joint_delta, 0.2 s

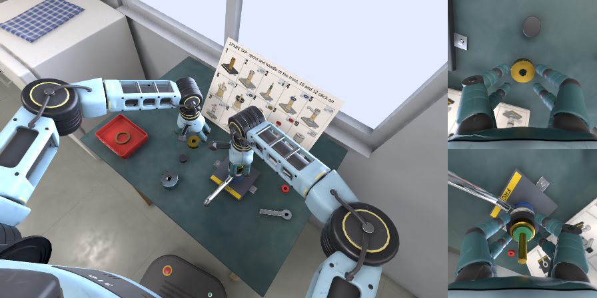R joints 91 15 -102 77 -86 79 -143, 511 -27 95, 0 0 -100, 90 43 0, 34, tips 19 -25 130, 19 25 130, -19 25 131, -19 -25 131. L joints 90 27 -109 70 -83 72 140, 563 163 46, -1 -1 -100, -15 99 -1, 38, tips 19 27 131, 19 -27 131, -19 -27 131, -19 26 131. Torso joints 723. Base. Camera 193 -96 757, 46 17 -87, 43 -90 5

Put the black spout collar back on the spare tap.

R502499495499504497847485t500509498i500483495m500483494r500518494 L499499500499500499500499t500500500i500500499m500500499r500500500 B500500500
